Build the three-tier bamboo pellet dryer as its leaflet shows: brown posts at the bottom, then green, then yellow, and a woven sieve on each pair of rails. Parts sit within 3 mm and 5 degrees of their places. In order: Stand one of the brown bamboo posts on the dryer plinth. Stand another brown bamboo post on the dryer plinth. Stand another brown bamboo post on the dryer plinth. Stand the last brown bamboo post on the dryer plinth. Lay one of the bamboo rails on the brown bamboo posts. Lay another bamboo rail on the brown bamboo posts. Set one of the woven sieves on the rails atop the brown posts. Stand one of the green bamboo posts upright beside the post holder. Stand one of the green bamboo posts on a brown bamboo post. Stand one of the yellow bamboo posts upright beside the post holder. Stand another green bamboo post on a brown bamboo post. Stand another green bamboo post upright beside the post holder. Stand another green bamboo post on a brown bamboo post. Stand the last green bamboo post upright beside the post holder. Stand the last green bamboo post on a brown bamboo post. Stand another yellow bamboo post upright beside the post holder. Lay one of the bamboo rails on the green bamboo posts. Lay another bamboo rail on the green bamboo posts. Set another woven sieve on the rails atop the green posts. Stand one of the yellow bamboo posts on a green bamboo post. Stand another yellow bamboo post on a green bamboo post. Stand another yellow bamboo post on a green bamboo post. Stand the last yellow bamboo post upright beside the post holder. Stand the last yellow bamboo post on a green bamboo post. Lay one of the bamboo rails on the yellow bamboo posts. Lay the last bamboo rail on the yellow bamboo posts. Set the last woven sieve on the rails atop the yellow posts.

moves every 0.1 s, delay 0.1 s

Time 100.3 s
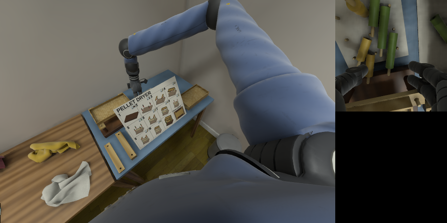C553 R442650392494599488547492412077t500443677i515542678m485543678e548525394

Rt500511500i500488500m500488500
Rt500512500i500489500m500488500
Rt500512500i500495500m500495500
Rt500513500i500496500m500495500
Rt500513500i500498500
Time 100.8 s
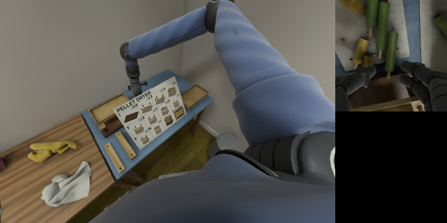C553 R442653392494599488547492412045t500460677i515526678m485527678e547527394

Rt500502500
Rt500506498i500493499m500493499
Rt500505500i500499500m500499500
R500501498502502501500t500508498i500497499m500496499
R500503498504503503500t500502500i500502500m500502500
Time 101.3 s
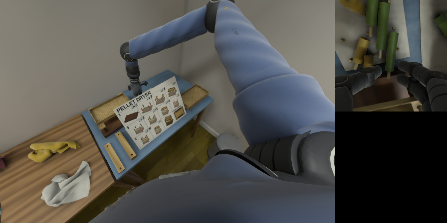C553 R442653392494599488547492412028t500471676i515522678m485522678e547527394

R501504498505503503500t500501500m500502500
R501504498504503503500t500499501
R499508498502502502500
R498512497501501501500
R498512498
